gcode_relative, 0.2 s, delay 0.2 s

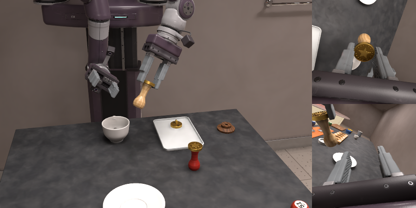R 449 49 201, 96 25 12, 14 -79 60, 55. L 475 175 231, 43 -39 -81, 29 -80 53, 39. Camera 1384 197 610, -90 0 -44, 0 100 0

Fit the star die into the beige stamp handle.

T1 G91 G1 X1.5 Y-9.4 Z-3.9 A-0.2 B-0.5 C-0.3 S54.5
T2 G91 G1 X9.7 Y37.8 Z-11.1 A3.5 B-1.3 C0.9 S0.3
